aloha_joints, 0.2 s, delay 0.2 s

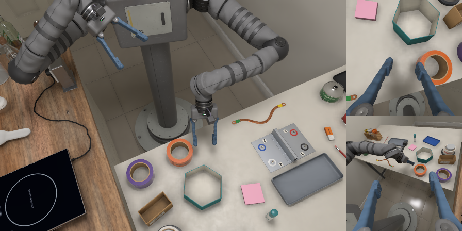R joints 86 41 -31 143 -123 114 17, 348 -67 413, 47 61 -64, 75 -66 -7, 124. L joints 74 44 -80 117 -158 99 37, 571 156 89, 48 -4 -87, -8 -100 0, 60. Camera 1026 42 1115, -50 0 -87, 12 99 -7
[1.286, 0.762, -1.397, 2.035, -2.762, 1.728, 0.650, 0.48, 1.507, 0.710, -0.546, 2.499, -2.140, 1.997, 0.288, 1.00]

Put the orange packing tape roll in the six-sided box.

[1.388, 0.613, -1.557, 1.946, -2.733, 1.664, 0.802, 0.48, 1.506, 0.710, -0.545, 2.500, -2.140, 1.997, 0.288, 1.00]
